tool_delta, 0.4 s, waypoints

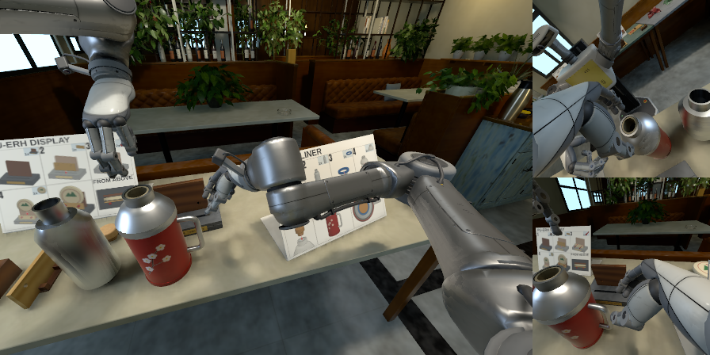R -137 313 368, -61 78 -12, -18 0 98, 36, tips 14 24 134, 25 77 135, 6 77 135, -10 44 71. L -290 192 357, 0 100 1, -28 -1 96, 67, tips 12 -9 134, 26 -92 135, 7 -92 135, -11 -44 71. Base. Camera 520, 0 55 84, 100 0 0

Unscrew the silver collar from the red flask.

R504501519499503500499t500499500m500499500r500500500 L490474519501500514500t500499500i500500500m500500500r500500499 B500500500
